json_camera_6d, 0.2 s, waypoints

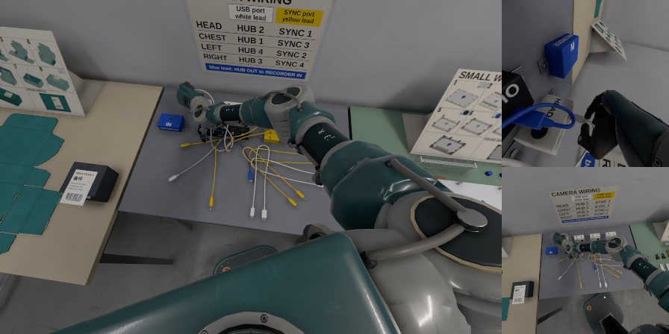R -217 -285 845, 10 -61 79, -98 -18 -1, 0, tips 17 35 106, 19 58 106, 7 43 70, -10 41 62, -21 39 56. Base. Head -18 65. Camera 741, 0 -41 -91
{"arm": {"position": [-0.217, -0.285, 0.845], "rotation": [-0.142, 0.775, 0.616, -0.984, -0.176, -0.005], "gripper": 0.000, "thumb": [0.017, 0.035, 0.106], "index": [0.019, 0.058, 0.106], "middle": [0.007, 0.043, 0.070], "ring": [-0.010, 0.041, 0.062], "little": [-0.021, 0.039, 0.056]}, "base": [0.000, 0.000, 0.000], "head": [-0.316, 1.142]}

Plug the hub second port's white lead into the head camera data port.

{"arm": {"position": [-0.217, -0.285, 0.844], "rotation": [-0.137, 0.776, 0.616, -0.985, -0.172, -0.002], "gripper": 0.016, "thumb": [0.018, 0.023, 0.107], "index": [0.017, 0.073, 0.108], "middle": [0.006, 0.043, 0.074], "ring": [-0.010, 0.041, 0.064], "little": [-0.021, 0.039, 0.058]}, "base": [0.000, 0.000, 0.000], "head": [-0.316, 1.142]}
